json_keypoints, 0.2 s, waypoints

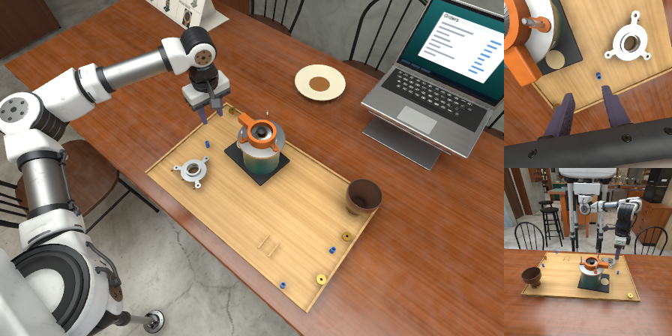R 720 191 912, 0 2 -100, -96 27 0, 40. Base. Camera 385 -250 1537, 38 34 -86, 64 -77 -2
{"arm": {"points": [719.7, 188.0, 1032.3, 749.1, 182.6, 912.3, 691.3, 198.8, 912.4]}, "base": [0.0, 0.0, 0.000]}

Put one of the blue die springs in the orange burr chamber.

{"arm": {"points": [706.7, 216.3, 948.3, 731.6, 217.3, 828.4, 685.0, 231.7, 828.7]}, "base": [-0.4, 0.4, 0.000]}
